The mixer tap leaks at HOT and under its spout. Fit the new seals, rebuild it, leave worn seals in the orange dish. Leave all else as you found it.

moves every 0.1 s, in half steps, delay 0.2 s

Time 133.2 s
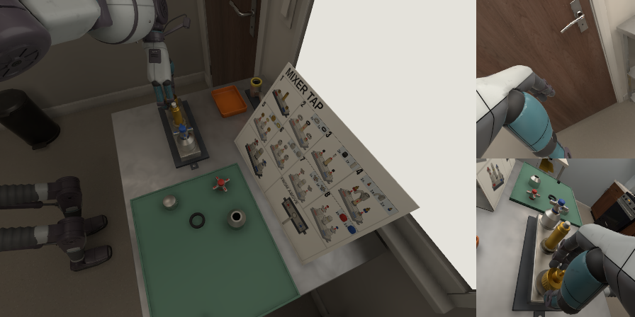C559 R447636388500600500503500400040t521528653i534588655m509588655e422537316 L392603496500600501409500458119t522514652i530370654m506370654e278618491

R500500498500424500500i500497499m500498499e530520447
R502500500500398498500t501510498i499493499m500495498e539528425
R502500500502384498500t501518495i499490497m499492496
R500498500502382498500t502521494i498490497m499491496
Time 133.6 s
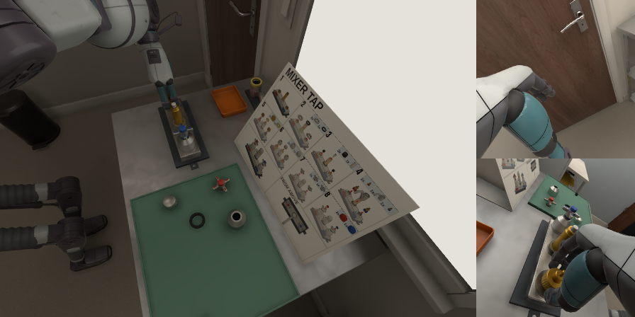C559 R447636388499600500541500409033t521531653i534585655m509584655e428541307 L392603496500600501409500459119t522514652i530370654m506370654e278618491

R500498500502382500500t502521494i499489497m500490496e533526386
R500498500502382500500m500490497e546564365
R502496500502382500500t502520495
R502496500504382499500
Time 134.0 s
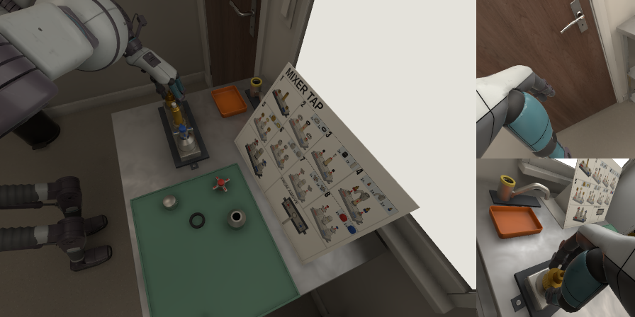C559 R447636388499600499595500469031t521533653i534584654m509584654e435547285 L392603496500600501409500459119t522514652i530370654m506370654e278618491

R500496500502388500500e508538373
R500496500504396501500
R500496502504408501500e499532413
R502496502504418501500
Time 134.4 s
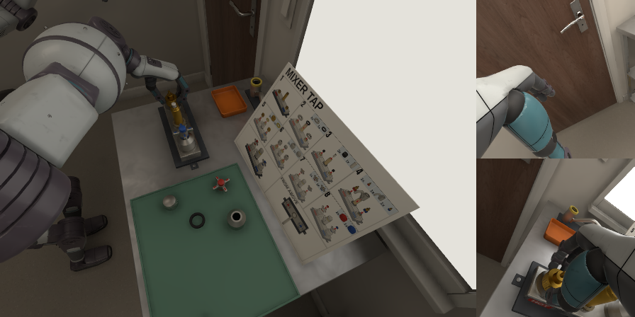C559 R447636388500600498588501547031t521532653i534583654m508583654e437556261 L392603496500600501409500459119t522514652i530370654m506370654e278618491

R500496502502424502500
R500496502502428502500e502532461
R502494502502430502500
R500494502502432502500
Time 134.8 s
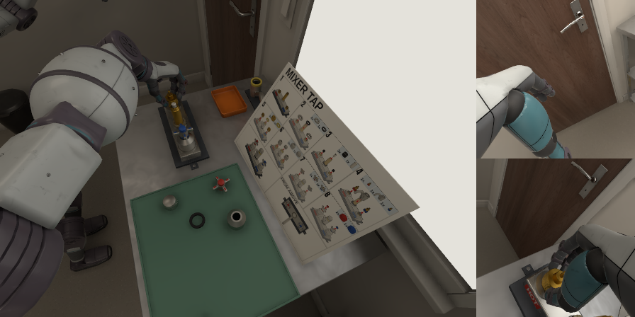C559 R447636388501600499554501584030t521532653i534583654m508583654e437561252 L392603496500600501409500459119t522514652i530370654m506370654e278619491

R501494504500432502500e518576497
R501496504500430502500e524610510
R500496502500424502500
R500496502500420502500
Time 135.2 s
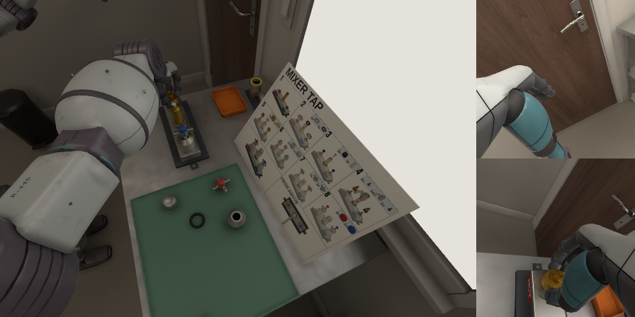C559 R447636388501600499502501600031t522531653i534582654m508582654e441577250 L392603496500600501409500458119t522514652i530370654m506370654e278619491

R500496502498414502500
R500496502496408503500e517540582
R498496502498422502500
R498496502498458502500
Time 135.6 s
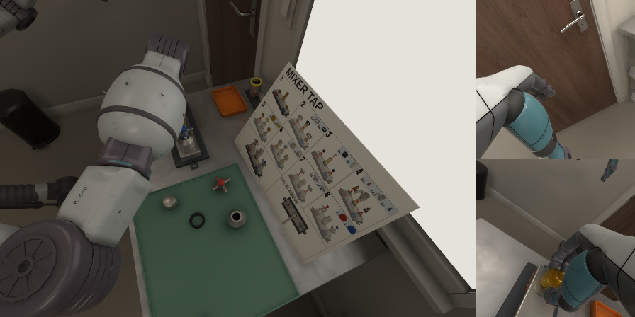C559 R447636388501600500454500589030t522532653i534583654m509583654e443588256 L392603496500600501409500458119t522514652i530370654m506370654e278618491

hold
hold
hold
R498500502
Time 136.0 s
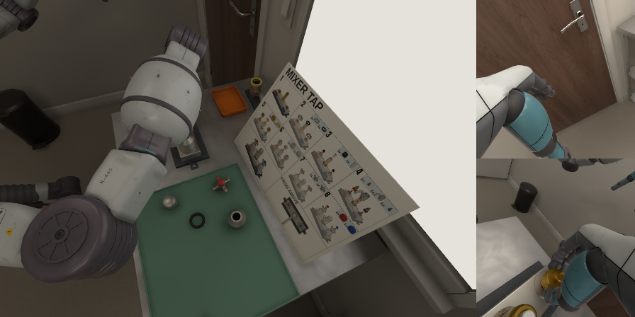C559 R448635388501600501426500567030t522532653i535583654m509583654e445591265 L392603496500600501409500459119t522514652i530370654m506370654e279619491

hold
hold
R500500498
R502500500
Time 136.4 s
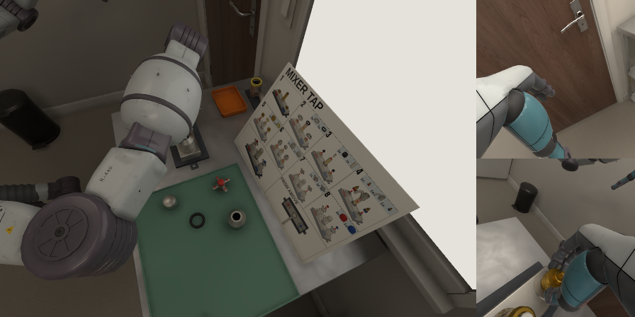C559 R447635388500600500426500568030t522532653i535583654m509583654e445591266 L392603496500600501409500458119t522514652i530370654m506370654e279619491

R502500500
hold
Rt500521494m500491497
R500496500
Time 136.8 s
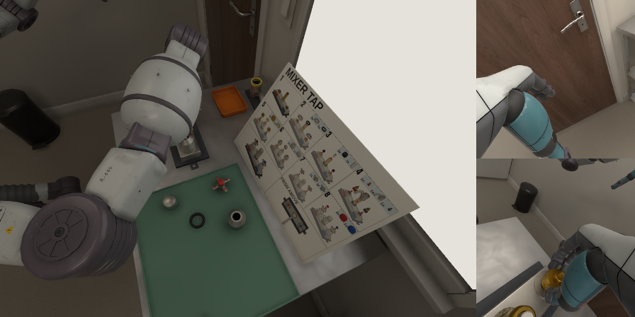C559 R447635388500600500426500568030t522532653i535583654m509583654e445591266 L392603496500600501409500458119t522514652i530370654m506370654e279619491

R500484500e498484500
R502466500
R502434500
R500414498e497460507
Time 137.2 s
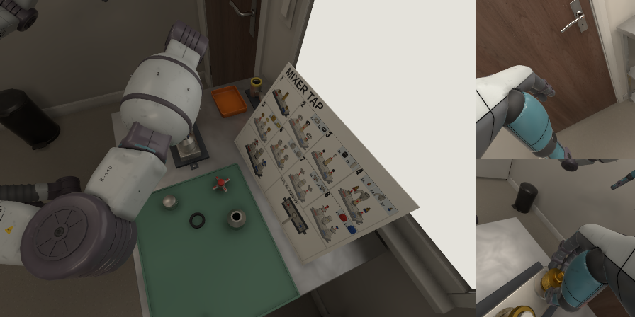C559 R447634388500600500426500568030t521532653i535583654m509583655e445590266 L392603496500600501409500459119t522514652i530370654m506370654e278619491

R499408496e497454507
R500422490e495460497
R503452467498506500500
R509468444500512500500
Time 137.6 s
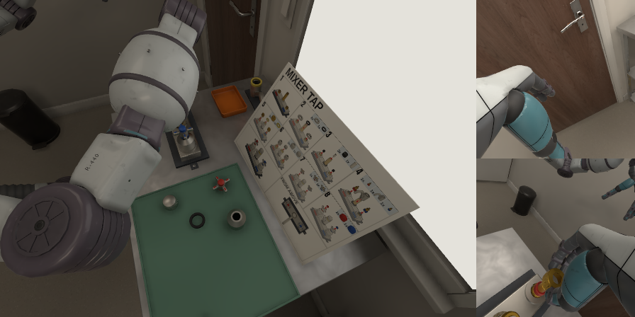C559 R448619388500600500426500568030t521532653i535583654m509583655e444582267 L392603496500600501409500458119t522514652i530370654m506370654e278618491

R513484413500518500500
R514492393500522500500e478500388
R514496384500524502500e471502379
R514498384500524502500e465506382
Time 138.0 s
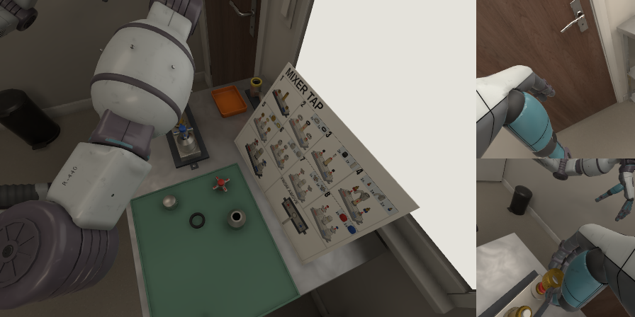C559 R450611375501600500433501574030t521532653i535583654m509584655e441580250 L392603496500600501409500459119t522514652i530370654m506370654e278618491

R517504386500524502500e460508385
R517506386500524500500e454508390
R516508384498524500500e448512391
R516508384498524500500e445516397
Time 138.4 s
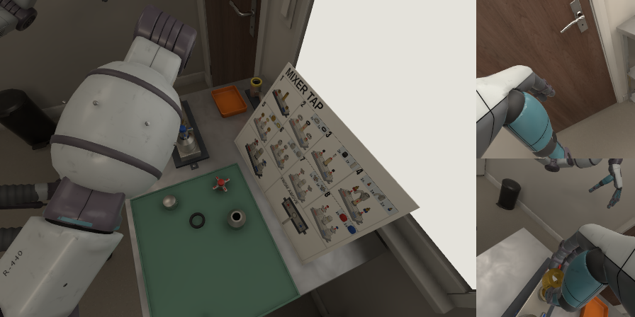C559 R453611351500600500447500585030t521532653i535583654m509584655e433582226 L392603496500600501409500459119t522514652i530370654m506370654e278618491

R517516386500524502500e442518404
R515528388500522502500e436522405
R515536390500522500500e433524409
R516538392498524500500e432522417
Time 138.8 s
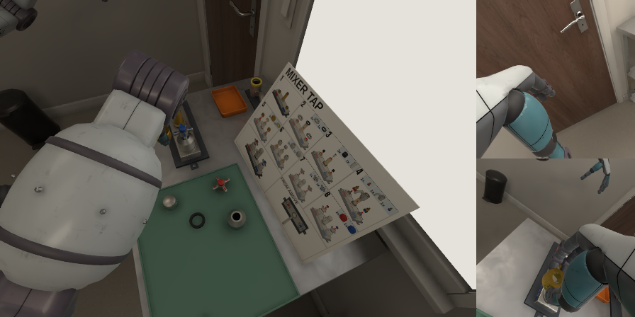C559 R456614328500600500462500592030t521532653i535583654m509584655e421585205 L392603496500600501409500459119t522514652i530370654m506370654e278618491

R516540392498524500500e429522422
R514538393500524500500e425518425
R514540393500524500500
R516540392500524500500
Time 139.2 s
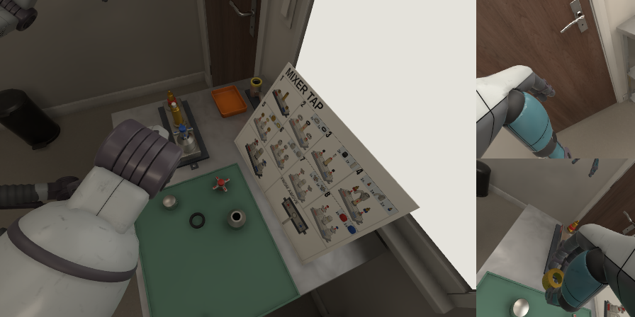C559 R459621309500600500476500597030t521532653i535583654m509584655e410589192 L392603496500600501409500459119t522514652i530370654m506370654e278618491

R515540392498524500500
R516542392498524500500t503521494i497489497
R514546399500524500500
R512552409500522500500
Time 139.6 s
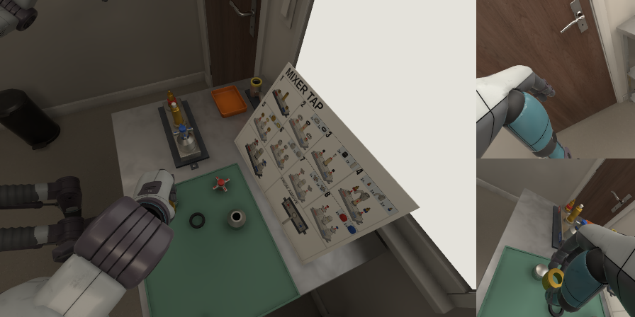C559 R462630284500600500495500600030t521532653i534583654m509584655e391594176 L392603496500600501409500459119t522514652i530370654m506370654e278619491

R508560432500516500500
R506564459498508500500
R503554481
R503536495
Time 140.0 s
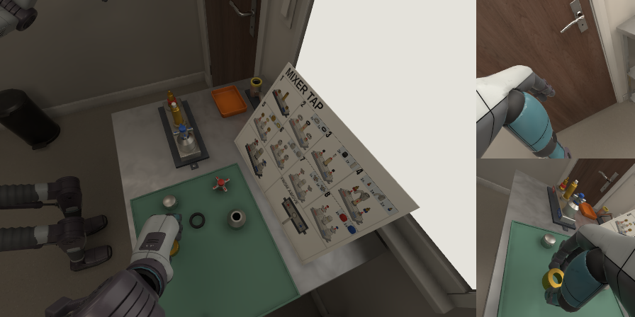C559 R464640268500600500508500600030t521532653i533584654m509583655e381595170 L392603496500600501409500459119t522514652i530370654m506370654e278619491

R500516500
R500506500
hold
hold
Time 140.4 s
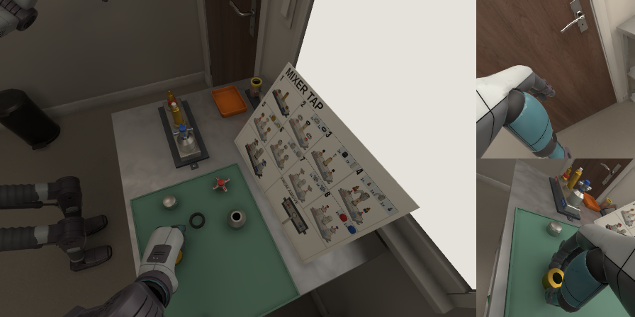C559 R465648266500600500509500600030t521532653i533583654m509583654e379596170 L392603496500600501409500458119t522514652i530370654m506370654e278618491

R500502500t501516496i499492498m500493497
Rt500505499i500497499m500498499
R500500500t500499500i500501500m500501500
R500496500
R500486500t500499500
R500468502i500501500m500501500
R498440510t500498500i500503500m500503500
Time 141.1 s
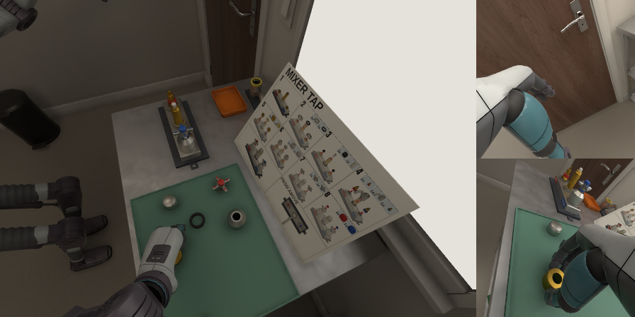C559 R464647266500600500509500600035t521530653i533585654m509585655e379596170 L392603496500600501409500458119t522514652i530370654m506370654e278619491

R496420523500502500500t500496500i500505500m500505500
R492424550500512500500t500497500i500503500
R490440577500522500500i500501500m500502500
R485454599500528500500
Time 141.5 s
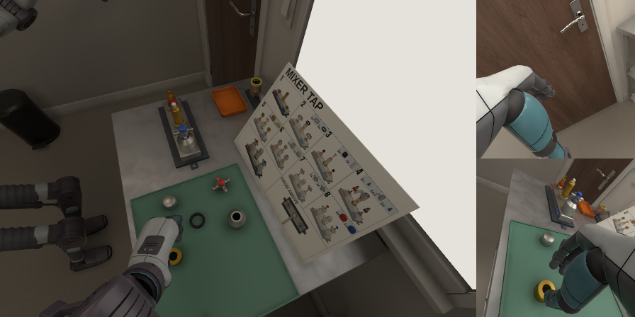C559 R464635269500600500510500600041t521527653i533589654m509589655e381595170 L392603496500600501409500458119t522514652i530370654m506370654e278618491

R485458610502530500500e551490528
R483464614502530500500e554482534 Le500498500
R483464614502528500500
R483464614502528500500
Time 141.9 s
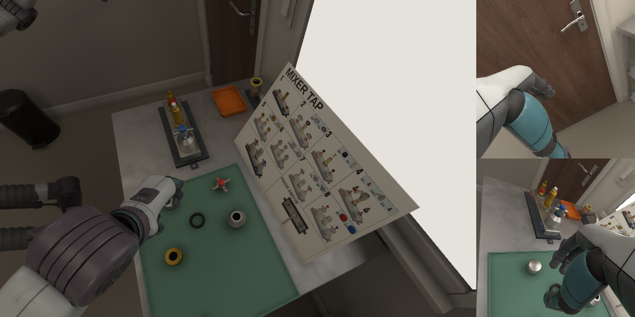C559 R461626289500600499529501596042t521527653i533589654m509590655e389594175 L392603496500600501409500458119t522514652i530370654m506370654e278618491

R484462616502530500500
R483464614500530500500
R481466614500530500500e574466573
R483470614502528498500e573462580
